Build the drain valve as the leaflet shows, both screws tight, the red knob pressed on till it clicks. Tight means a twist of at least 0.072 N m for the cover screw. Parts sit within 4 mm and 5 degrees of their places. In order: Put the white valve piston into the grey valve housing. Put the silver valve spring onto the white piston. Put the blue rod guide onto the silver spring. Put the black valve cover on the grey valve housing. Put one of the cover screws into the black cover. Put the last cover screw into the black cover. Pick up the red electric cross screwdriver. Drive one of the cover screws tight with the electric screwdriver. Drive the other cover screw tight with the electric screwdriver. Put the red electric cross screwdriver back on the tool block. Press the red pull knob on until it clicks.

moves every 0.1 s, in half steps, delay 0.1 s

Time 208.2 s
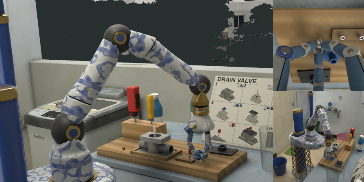C512 R551638615501600501463499593014t500485646i513508646m487507647e482530607

R478452516
R463446529
R448448542
R439452548
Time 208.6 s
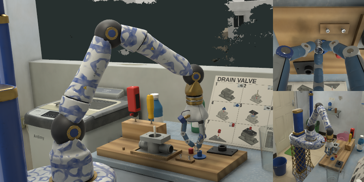C512 R545628620502600502463499593014t500485646i513508646m487507646e475526606

R432452553
R432452553498500502500
R433454555
R433454555
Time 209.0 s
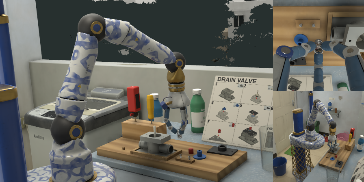C512 R531618632502600501463500593014t500485646i513508646m487507646e462520604

R434456552
R439458548
R446464542
R453470537
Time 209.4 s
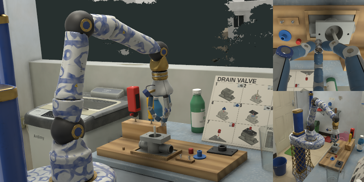C512 R517608643502600501464500593014t500485646i513508646m487507646e453517600

R466486528
R478504518
R490508510
R495504503
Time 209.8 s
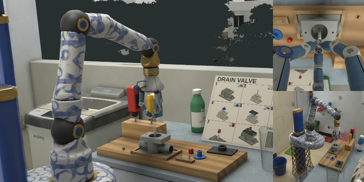C512 R511607648502600501464500593014t500485646i513508646m487507646e449516599

hold
hold
R502510500500500502500
R502520500
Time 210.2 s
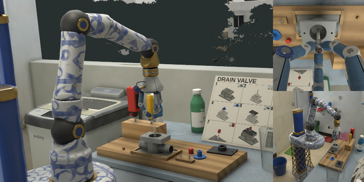C512 R510607648501600501464500593014t500485646i513508646m487507646e449516599

R502524500
R500522498m506496497
R500526498
R500532500
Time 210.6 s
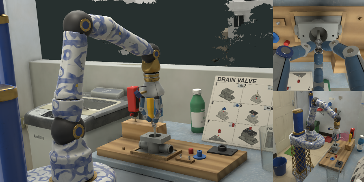C512 R510612648501600501464499593014t500485646i513508646m487507646e451516601

R500536500
R500538500
R500534500
R500530500
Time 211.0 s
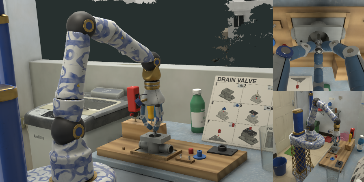C512 R511620648500600501463499593014t500485646i513508646m487507646e453517603

R500524500
R500518500
hold
hold
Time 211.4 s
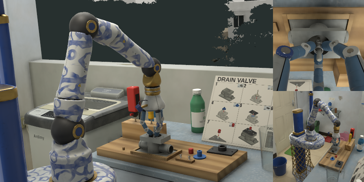C512 R511625648501600501463499593014t500485646i513508646m487507646e455518605

hold
R500502500t500503499i497499499m503498499
Rt500501500i499500500m501500500
R500502500t500499500i501500500m499500500
Rt500498500i502501500m499501500
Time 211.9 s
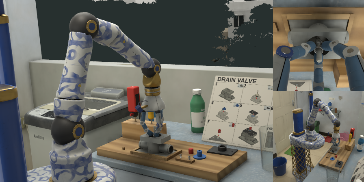C512 R511625648501600501463499593015t500485647i514508647m487508647e455518606

Rt500497499m498501499
R500496500t500497500i503502500m498501500
R500478500t500496500i503502500m495503500
R500458498i503502500
